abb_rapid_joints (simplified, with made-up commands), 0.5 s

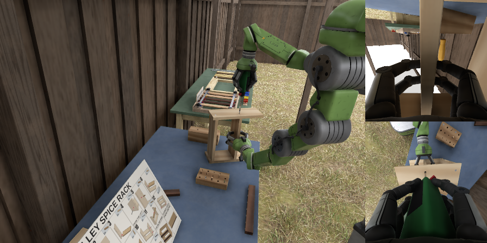R joints -29 60 28 24 126 141 77, 622 109 420, 3 2 -100, 20 98 3, 18, tips 20 -16 145, 18 18 145, -18 18 145, -18 -18 145. L joints -10 -1 33 18 -12 48 -103, 653 104 139, 99 -16 2, 16 99 0, 9, tips 18 12 130, 18 -13 130, -18 -13 131, -18 13 131. Torso joints 845. Base. Camera -370 797 790, 84 -32 -43, -34 -94 3
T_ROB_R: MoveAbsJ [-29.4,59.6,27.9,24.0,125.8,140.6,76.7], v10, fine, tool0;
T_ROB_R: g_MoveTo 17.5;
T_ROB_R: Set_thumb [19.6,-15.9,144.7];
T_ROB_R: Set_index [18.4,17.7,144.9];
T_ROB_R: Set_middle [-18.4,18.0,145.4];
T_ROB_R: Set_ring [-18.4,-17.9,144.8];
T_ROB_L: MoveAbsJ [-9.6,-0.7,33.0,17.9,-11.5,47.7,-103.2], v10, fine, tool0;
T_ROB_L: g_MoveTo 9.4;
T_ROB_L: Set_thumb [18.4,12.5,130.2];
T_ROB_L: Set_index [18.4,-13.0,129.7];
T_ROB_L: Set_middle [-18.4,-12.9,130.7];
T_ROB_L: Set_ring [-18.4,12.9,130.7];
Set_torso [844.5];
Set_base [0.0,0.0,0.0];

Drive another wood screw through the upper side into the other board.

T_ROB_R: MoveAbsJ [-29.3,58.9,25.0,25.5,127.6,138.1,78.8], v30, fine, tool0;
T_ROB_R: g_MoveTo 2.9;
T_ROB_R: Set_thumb [18.6,12.1,128.7];
T_ROB_R: Set_index [18.4,-23.3,119.0];
T_ROB_R: Set_middle [-17.4,-24.1,119.4];
T_ROB_R: Set_ring [-17.4,23.2,119.9];
T_ROB_L: MoveAbsJ [-9.6,-0.8,33.4,17.7,-11.3,46.9,-102.9], v10, fine, tool0;
T_ROB_L: g_MoveTo 0.0;
T_ROB_L: Set_thumb [18.5,-7.9,113.8];
T_ROB_L: Set_index [19.4,19.1,92.8];
T_ROB_L: Set_middle [-17.4,20.1,103.6];
T_ROB_L: Set_ring [-17.4,-19.1,105.7];
Set_torso [843.6];
Set_base [-0.1,-0.2,0.0];
